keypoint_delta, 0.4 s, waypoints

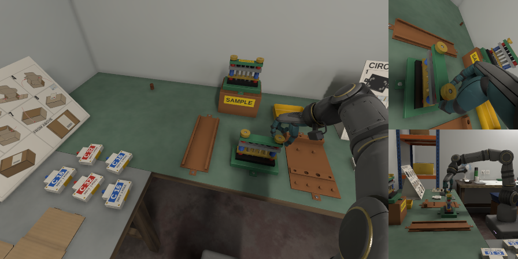R 266 413 397, 1 100 -2, -54 2 84, 21, tips 12 16 105, 13 63 106, 5 36 62. Base. Camera 1345, 0 69 73, 100 0 0

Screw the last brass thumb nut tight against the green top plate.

R498500500514501537486499471t500500500i500501500m500501499 B500500500
